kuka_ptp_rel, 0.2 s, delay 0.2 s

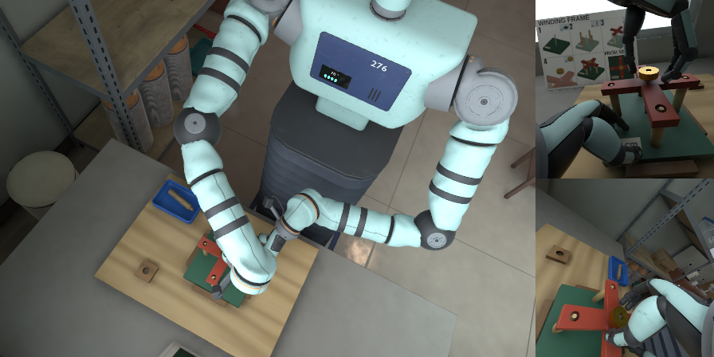R joints 74 15 -81 58 137 -142 -120, 448 -88 144, -1 1 -100, -57 -82 0, 42, tips 13 12 105, 18 66 106, 4 66 105. L joints 35 21 -73 97 17 -75 146, 391 -48 64, 10 -58 -81, -93 -34 13, 18, tips 13 -18 104, 13 -60 106, 5 -37 63. Torso joints 338. Base. Camera 677 43 1041, -45 -14 -88, -46 88 10

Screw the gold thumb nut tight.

R: PTP_REL {A1 -5.60, A2 3.82, A3 3.31, A4 13.03, A5 -17.67, A6 -0.65, A7 -19.06}
R: GRIP(28.2)
R: SET_thumb({thumb_x 0.0, thumb_y -5.6, thumb_z -1.0})
R: SET_index({index_x 0.0, index_y 3.1, index_z 0.1})
R: SET_middle({middle_x 0.0, middle_y 5.1, middle_z 0.2})
L: GRIP(19.8)
